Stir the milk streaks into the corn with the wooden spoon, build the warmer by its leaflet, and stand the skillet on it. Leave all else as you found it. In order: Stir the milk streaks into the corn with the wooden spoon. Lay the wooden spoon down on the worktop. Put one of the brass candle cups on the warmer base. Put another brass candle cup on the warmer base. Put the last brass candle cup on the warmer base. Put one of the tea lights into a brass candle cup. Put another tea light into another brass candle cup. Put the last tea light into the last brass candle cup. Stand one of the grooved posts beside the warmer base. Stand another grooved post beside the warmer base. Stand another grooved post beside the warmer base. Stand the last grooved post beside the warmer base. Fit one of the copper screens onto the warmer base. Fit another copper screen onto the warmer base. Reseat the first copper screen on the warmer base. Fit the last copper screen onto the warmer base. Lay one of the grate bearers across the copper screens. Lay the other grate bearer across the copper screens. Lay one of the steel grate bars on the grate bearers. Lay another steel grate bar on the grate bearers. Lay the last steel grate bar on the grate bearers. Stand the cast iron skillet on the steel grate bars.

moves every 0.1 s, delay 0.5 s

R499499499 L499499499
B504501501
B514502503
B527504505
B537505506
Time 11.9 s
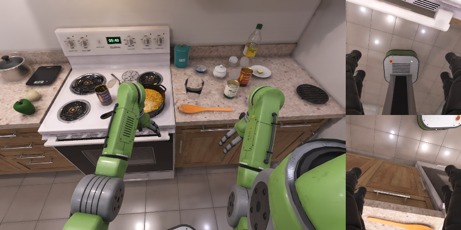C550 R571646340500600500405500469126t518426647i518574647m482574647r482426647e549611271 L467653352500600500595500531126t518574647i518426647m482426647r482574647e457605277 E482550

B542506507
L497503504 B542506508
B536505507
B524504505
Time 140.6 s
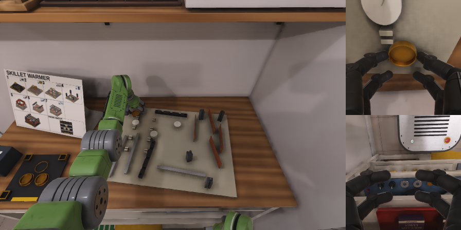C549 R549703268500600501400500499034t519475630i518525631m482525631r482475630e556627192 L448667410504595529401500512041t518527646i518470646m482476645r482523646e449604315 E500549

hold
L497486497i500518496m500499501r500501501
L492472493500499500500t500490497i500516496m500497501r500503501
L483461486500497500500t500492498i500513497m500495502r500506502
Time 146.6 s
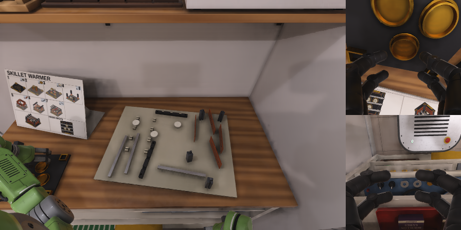C549 R550703268500600501400500499034t519475630i518525631m482525631r482475630e556627192 L357661332492596528403500474044t518530647i518470647m482469647r482531646e421621270 E500549

L551499518497513499500i500498501
L551500518497513500500t500503501
L550499517497512500500
L550499517497512499500i500499500
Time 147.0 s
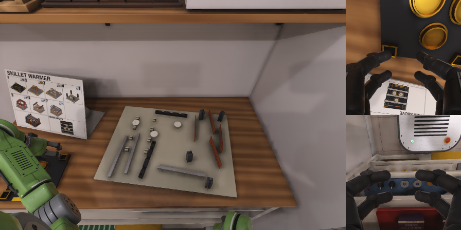C549 R550703268500600501400500499034t519475630i518525631m482525631r482475630e556627192 L374658339496597525401499489035t518526646i518475646m482474646r482526646e429621271 E500549

Re500501500 L551499518498513500500e514494506
L551499518498513500500
L551499517498513500500
L551499518498512500500
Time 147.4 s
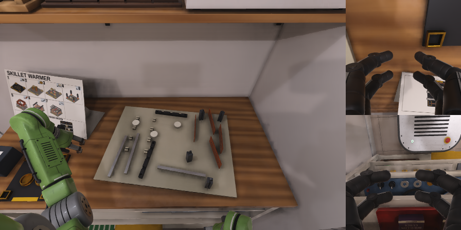C549 R549703268500600501400500499034t519475630i518525631m482525631r482475630e556627192 L396658347500598521400498508034t518525647i518475647m482475646r482525646e436621272 E500549

L550500518497512500500
L550499518497513500500
L551499517498513501500
L551499517498512501500
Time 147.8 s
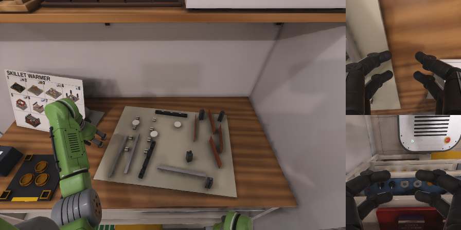C549 R549703268500600501400500499034t519475630i518525631m482525631r482475630e556627192 L418657354503599517404499527035t518525647i518474647m482475646r482526646e442619276 E500549

L551499517498512500500
L551499517498512500500
L550499517499513501500
L550499518499513501500
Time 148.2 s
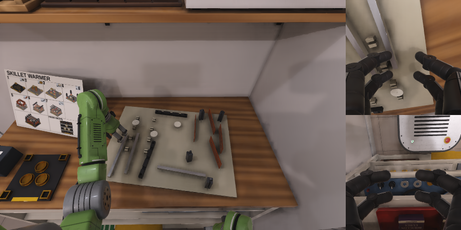C549 R549703268500600501400500499034t519475630i518525631m482525631r482475630e556627192 L440657362505599511410499545035t518525647i518474647m482475646r482526646e448617283 E500549

L550499518499512501500
L551498517499512501500
L550498517499512501500
L550499517499512501500
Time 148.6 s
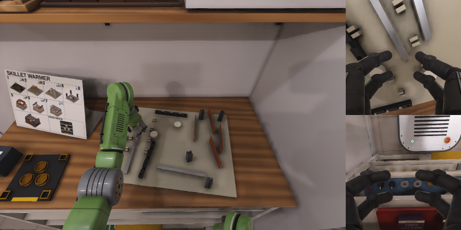C549 R549703268500600501400500499034t519475630i518525631m482525631r482475630e556627192 L462657370504600506420500560035t518525647i518474647m482475646r482526646e456613292 E500549

L548501517499512501500
L544503515500511501500
L532506511500508501500
L519509507501505500500
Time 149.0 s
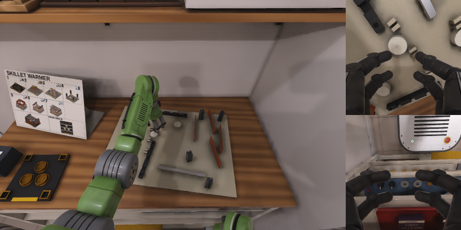C549 R549703268500600501400500499034t519475630i518525631m482525631r482475630e556627192 L484657378503600503433500574035t518525647i518474647m482475646r482526646e467605303 E500549

L508506504
hold
hold
hold
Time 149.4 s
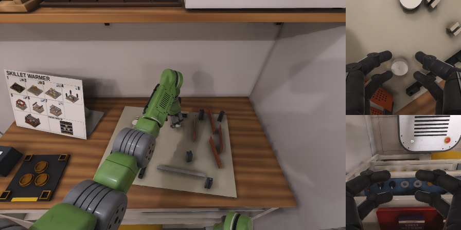C549 R549703268500600501400500499034t519475630i518525631m482525631r482475630e556627192 L504659384500600500446500584035t518525647i518474647m482475646r482526646e478595313 E500549

L499500499500500500500
hold
L499503499
L497510498
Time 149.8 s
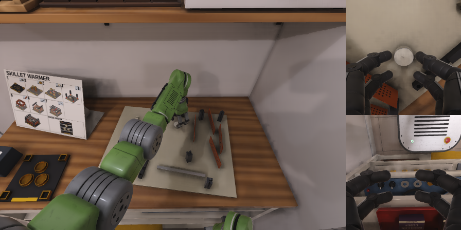C549 R549703268500600501400500499034t519475630i518525631m482525631r482475630e555627192 L508661386500600500449500586035t518525647i518474647m482475646r482526646e480594314 E500549

L497514498500501500500
L498515498
L499511499500500500500
L499506499
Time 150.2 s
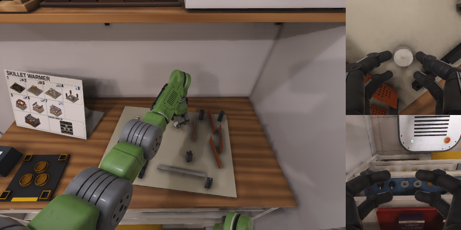C549 R549703268500600501400500499034t519475630i518525631m482525631r482475630e555627192 L508661386500600500449500586035t518525647i518474647m482475646r482526646e480594314 E500549

L499503499
hold
hold
Lt500497500i500503500m500502500r500498500
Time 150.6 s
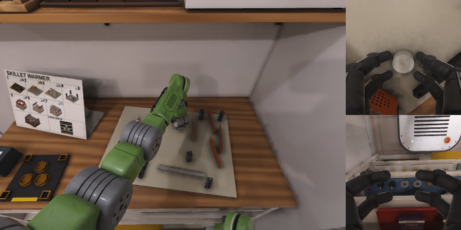C549 R549703268500600501400500499034t519475630i518525631m482525631r482475630e556627192 L507667386500600500450500586035t518525647i518474647m482475646r482526646e480596315 E500549

Lt500495500i500505500m500505500r500496500
Lt500495500i500505500
Lt500495500i500505500m500505500r500496500
Lt500495500i500505500m500505500r500496500
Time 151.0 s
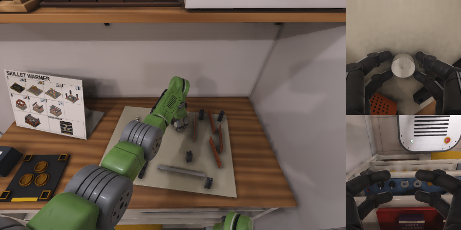C549 R549703268500600501400500499034t519475630i518525631m482525631r482475630e555627192 L507669386500600500449500586035t518525647i518474647m482475646r482526646e479596315 E500549

Lt500495500i500505500m500505500r500496500
Lt500495500i500505500m500505500r500496500
Lt500500499i500501500m500499500r500496501
Lt500500499r500496500
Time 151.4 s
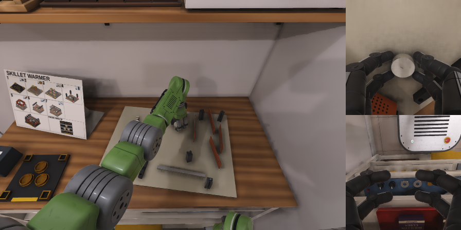C549 R549703268500600501400500499034t519475630i518525631m482525631r482475630e555627192 L507669386500600500449500586026t518520647i518479647m482479646r482522646e479596315 E500549

Lt500494498i500507498m500507498r500495499
Lt500489497i500514495m500515495r500490496
hold
Lr500490495
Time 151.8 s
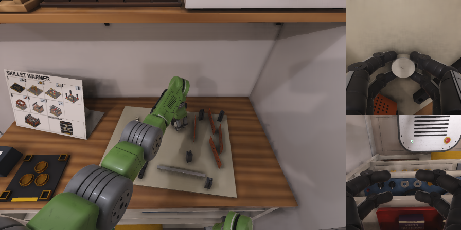C549 R549703268500600501400500499034t519475630i518525631m482525631r482475630e555627192 L507669386500600500449500586018t519517647i518482647m482482647r482518646e479596315 E500549

hold
Li500510496
Li500510496m500512496r500490497
hold
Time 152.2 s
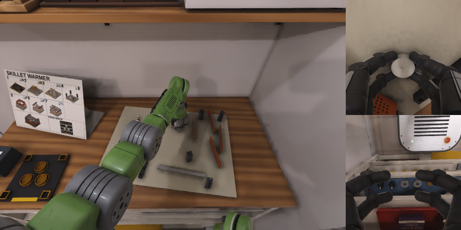C549 R549703268500600501400500499034t519475630i518525631m482525631r482475630e555627192 L507669386500600500449500586014t519515646i518484647m482483646r482517647e479596315 E500549

hold
hold
L499499498
L498498498
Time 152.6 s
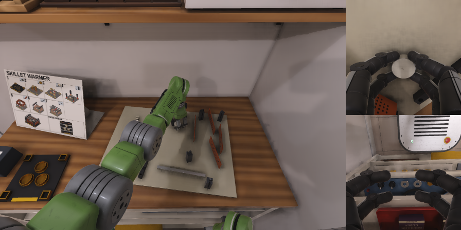C549 R549703268500600501400500499034t519475630i518525631m482525631r482475630e555627192 L507669386500600500449500586011t520513646i518486646m482484646r482517646e479596315 E500549

hold
hold
hold
L496487497
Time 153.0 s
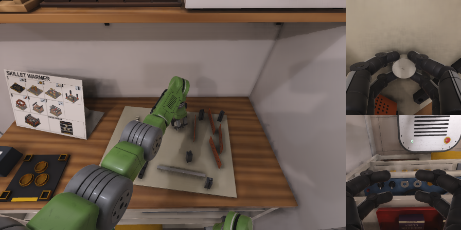C549 R549703268500600501400500499034t519475630i518525631m482525631r482475630e555627192 L507669386500600500449500586011t520513646i518486646m482484646r482518646e479596314 E500549

L491476495500498500500
L478476491500496499500t499493497i500510496r500488495
L465483486500493499500t499492497i500512496m500514495r500486495
Re500501501 L454491481500491500500t499490496i500514495m500515494r500485494e474517478
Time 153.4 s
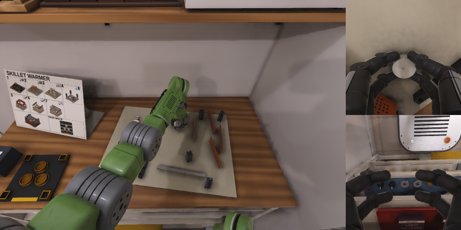C549 R549703268500600501400500499034t519475630i518525631m482525631r482475630e556627192 L507668386500600500449500586011t520513646i518486646m482484646r482518646e479596314 E500549

L449497480500490500500i500514494m500516493r500484494e473516477
L447500479500490499500
L448500479500490499500i500514494
L448501479499490500500
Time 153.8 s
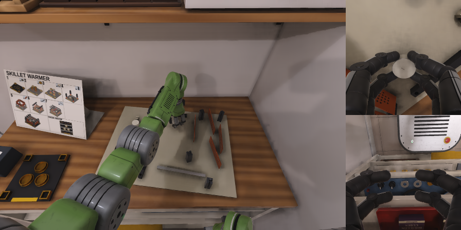C549 R549703268500600501400500499034t519475630i518525631m482525631r482475630e555627192 L500660383501600500446500584011t520513646i518486646m482484646r482518646e473601309 E500549

L448500479499490500500
L448500479500489500500
L447500479500489500500
L447500479500490500500
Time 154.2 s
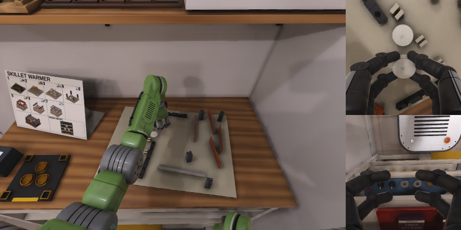C549 R549704268500600501400500499034t519475630i518525631m482525631r482475630e556627192 L480660375502600502434500575010t520513646i518487646m482485646r482518646e462610298 E500549

L448500479500490500500
L448500478500489500500
L448500479500489500500
L448500479500490500500
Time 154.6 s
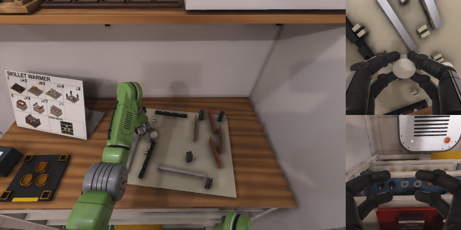C549 R549704268500600501400500499034t519475630i518525631m482525631r482475630e556627192 L458660366503600503423500564010t520513646i518487646m482485646r482518646e453614288 E500549

Re500501500 L448500479500490500500e485498487
L448500479500490500500
L449500479500490501500
L449500479501490501500
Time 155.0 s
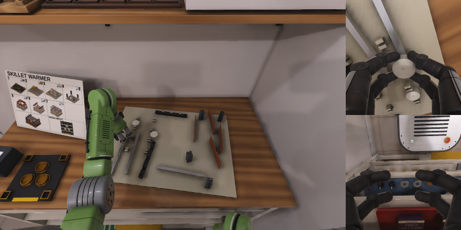C549 R549704268500600501400500499034t519475630i518525631m482525631r482475630e556627192 L435660358503600505414501551010t520513646i518487646m482485646r482518646e445617281 E500549

L450500479501489500500
L450499480501490500500
L449499480501490501500
L449499480501490501500
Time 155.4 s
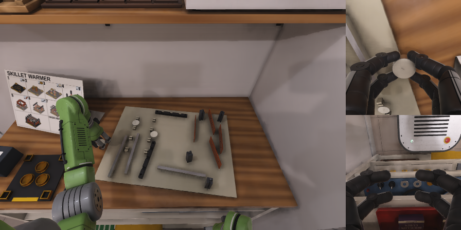C549 R549704268500600501400500499034t519475630i518525631m482525631r482475630e556627192 L413660349504600506408501538010t520513646i518487646m482485646r482518646e439616276 E500549

L450500479500490501500
L450500479500490501500
L451500480501490501500
L457501483501491501500
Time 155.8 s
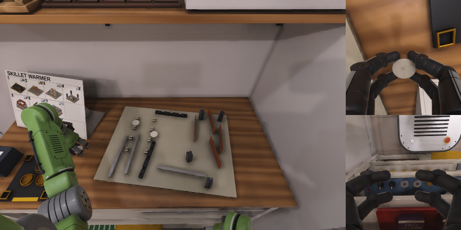C549 R549704268500600501400500499034t519475630i518525631m482525631r482475630e556627192 L391660341503600508403501524010t520513646i518487646m482485646r482518646e431616274 E500549

L467504486501493501500
L481508492501495501500
L492511496
L499507498
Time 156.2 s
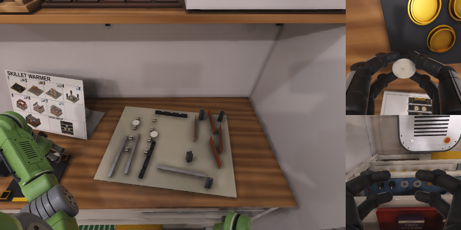C549 R549704268500600501400500499034t519475630i518525631m482525631r482475630e556627192 L369660332502600509400501508010t520513646i518487646m482485646r482518646e421614274 E500549

hold
hold
hold
hold
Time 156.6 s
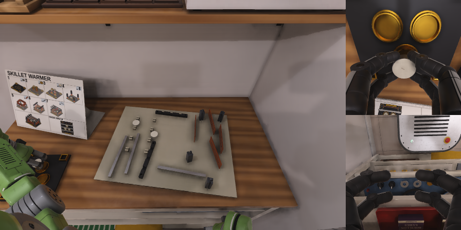C549 R550703268500600501400500499034t519475630i518525631m482525631r482475630e556627192 L356663327501599511400501499010t520513646i518487646m482485646r482518646e416615274 E500549

L502500500
hold
L502499500
hold
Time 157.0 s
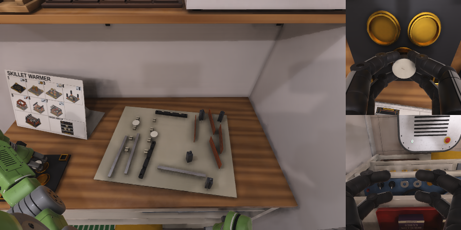C549 R549704268500600501400500499034t519475630i518525631m482525631r482475630e556627192 L356664327500599511400500499010t520513646i518487646m482485646r482518646e416615273 E500549

hold
L501501500
L501503501
L501504501
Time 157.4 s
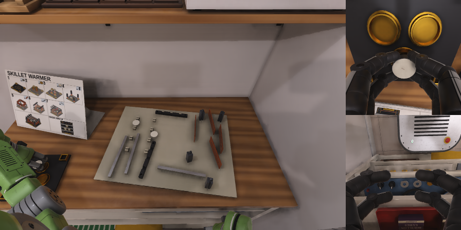C549 R550703268500600501400500499034t519475630i518525631m482525631r482475630e556627192 L356665327500599511400500499010t520513646i518487646m482485646r482518646e416615273 E500549

L501503500
L502502498
L501502497499500500500
L501503499493500499500
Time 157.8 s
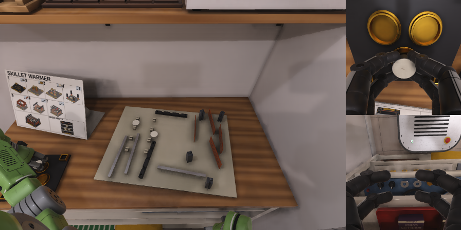C549 R550703268500600501400500499034t519475630i518525631m482525631r482475630e556627192 L356665327500599511400500499010t520513646i518487646m482485646r482518646e416616274 E500549

L501504502489500499500m500515494
L501504502492500500500t499496497i500508496m500510496r500489496
Lt499505500i500497500m500499499r500499499
Lt499511501i500490501m500492501r500506501
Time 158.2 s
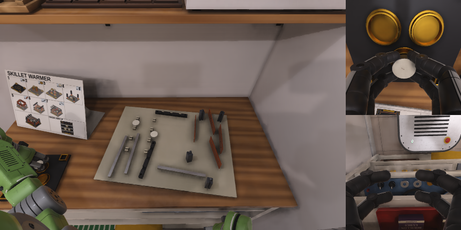C548 R549704268500600501400500499034t519475630i518525631m482525631r482475630e556627193 L356666327500599511400500499010t520513646i518487646m482485646r482518646e416616274 E500549

Lt499511501i500489501m500491501r500507501
L501502499t499509501i500489501m500490501r500508501
Lt499503500i500495500m500491501r500508501
Li500499500m500498500r500509502
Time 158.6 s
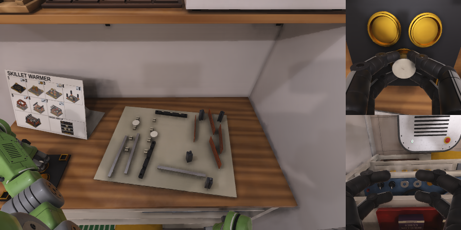C549 R549704268500600501400500499034t519475630i518525631m482525631r482475630e556627192 L356666327500600500400500499011t520513646i518486645m482484646r482518646e414613278 E500549

Lt500499500m500501500r500509502
Lr500509503
Li500501500
Lr500500501
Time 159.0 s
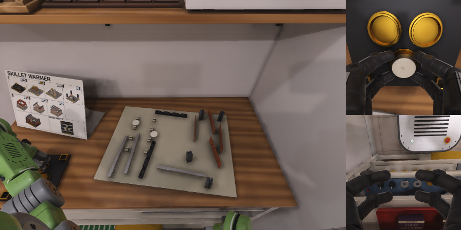C548 R549704268500600501400500499034t519475630i518525631m482525631r482475630e556627193 L356666327500600500400500499034t519525647i518475647m482476646r482520645e414613278 E500549

Lr500496499
L502497499t500503500i500497500m500497500r500499499
L503488500t500507500i500493500m500493500r500504499
L506480501t500507500i500493500
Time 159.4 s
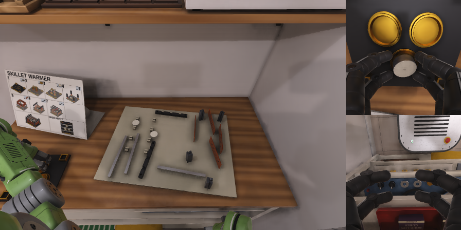C549 R549704268500600501400500499034t519475630i518525631m482525631r482475630e556627192 L356667327500600500400500499034t518525647i518475646m482475646r482528647e414613278 E500549

L517482505501502501500
L529489509502503501500
L541494514503503502500
Re500501500 L549497517504504502500e530509491
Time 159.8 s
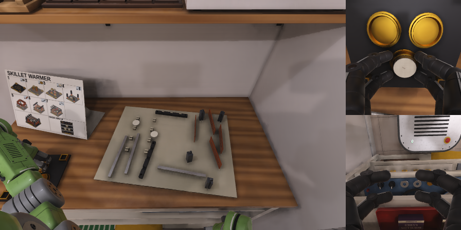C549 R550703268500600501400500499034t519475630i518525631m482525631r482475630e556627192 L357666327500600499400500499036t519526647i518474646m482474646r482527647e415612278 E500549

L553499518505505502500
L553499518505505501500
L553500519505505500500
L552501519506505500500
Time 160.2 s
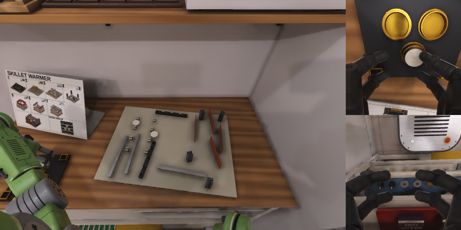C549 R550703268500600501400500499034t519475630i518525631m482525631r482475630e556627192 L365660330498600502400498502048t519532647i518468646m482468646r482532647e422614276 E500549

L552500519506505500500
L552500518506505499500
L552500518506505499500
L552500518505505499500
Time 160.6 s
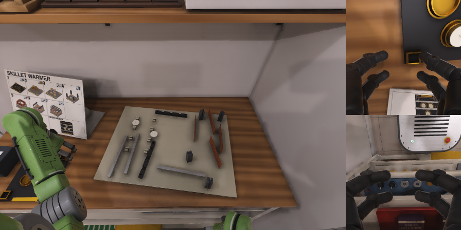C549 R549703268500600501400500499034t519475630i518525631m482525631r482475630e556627192 L387659339495599509401494509048t519532647i518468646m482468646r482532647e434618272 E500549

L552500518505505498500
L551500518506505497500
L551500518506505497500
L551499519506505497500
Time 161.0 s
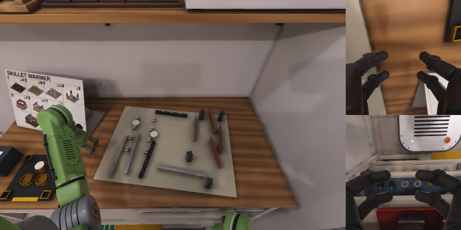C549 R549703268500600501400500499034t519475630i518525631m482525631r482475630e556627192 L410660347496598518401493515048t519532647i518468646m482468646r482532647e443623269 E500549

L551500519506505496500
L551500518506506496500
L551500518506506496500
L551499519506505495500
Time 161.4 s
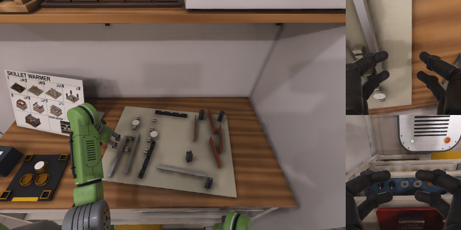C549 R549703268500600501400500499034t519475630i518525631m482525631r482475630e556627192 L432659356499597526403493522048t519532647i518468646m482468646r482532647e448626269 E500549

L548499518505505495500
L544499516505505495500
L533499512504504496500
L521500508502503497500
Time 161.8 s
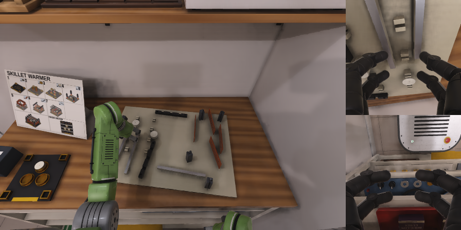C549 R549703268500600501400500499034t519475630i518525631m482525631r482475630e556627192 L455660364505594533405495529048t519532647i518468646m482468646r482532647e453627272 E500549

L509499504
L502499500501500499500
L499499499
hold
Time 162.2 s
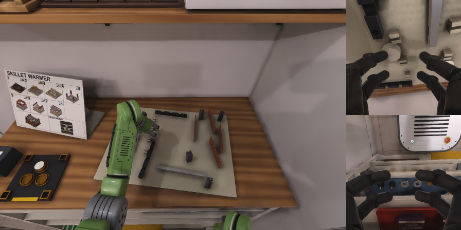C549 R549703268500600501400500499034t519475630i518525631m482525631r482475630e556627192 L475660372514591539407499536048t519532647i518468646m482468646r482532647e457628276 E500549

hold
hold
L499500500
L498500500
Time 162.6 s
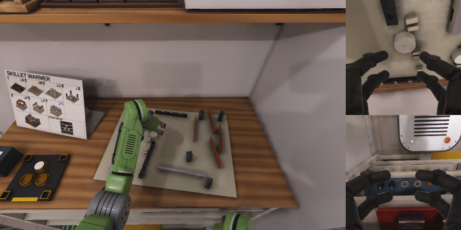C549 R549703268500600501400500499034t519475630i518525631m482525631r482475630e556627192 L479660373516590540407500537048t519532647i518468646m482468646r482532647e457628276 E500549

hold
hold
L500499499
hold
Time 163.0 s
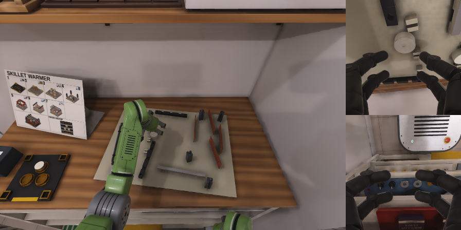C549 R549703268500600501400500499034t519475630i518525631m482525631r482475630e556627192 L479660373516590540407500537048t519532647i518468646m482468646r482532647e457628276 E500549

L500503499
L501509500501499500500
L501513500
L500514499
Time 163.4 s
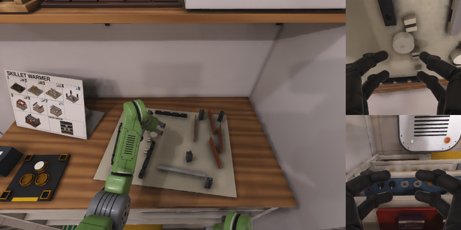C549 R549703268500600501400500499034t519475630i518525631m482525631r482475630e556627192 L478660374516590540407500537048t519532647i518468646m482468646r482532647e457628276 E500549

L499511499
L499507499
L500503499
hold
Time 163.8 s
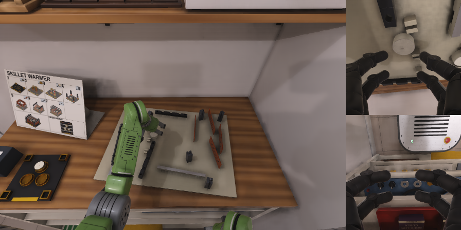C549 R549703268500600501400500499034t519475630i518525631m482525631r482475630e556627192 L479662374516590541407500536048t519532647i518468646m482468646r482532647e457629276 E500549

hold
Lt500497500i500503500m500503500r500497500
Lt500491500i500508500m500508500r500492500
Lt500488500i500512500m500512500r500488500
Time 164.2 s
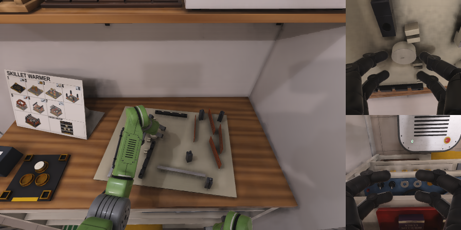C549 R549703268500600501400500499034t519475630i518525631m482525631r482475630e556627192 L479667374516590541407500536048t519532647i518468646m482468646r482532647e457630275 E500549

Lt500488500i500512500m500512500r500488500
Lt500499500i500501500
Lt500486494i500521492m500516493r500484493
Lt500473486i500539480m500531482r500469482
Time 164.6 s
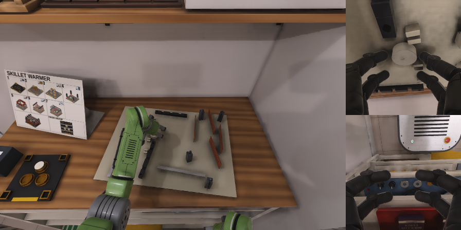C549 R549703268500600501400500499034t519475630i518525631m482525631r482475630e556627192 L479667374516590541407500536045t519531647i518469646m482470646r482530647e457630275 E500549

Lt500463479i500550468m500539472r500461471
Lt500465481i500549470m500528481r500472481
Lt500463481i500551468m500528482r500472482
Lt500464481
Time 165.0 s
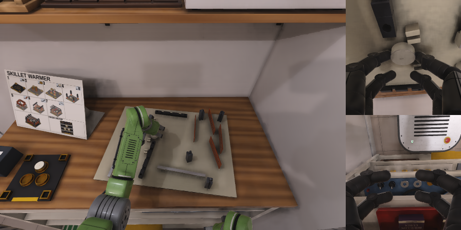C549 R549703268500600501400500499034t519475630i518525631m482525631r482475630e556627192 L479667374516590541407500536034t519524648i518474648m482482646r482518647e457630275 E500549

Lr500472481
hold
L499497500
L496486500500499500500
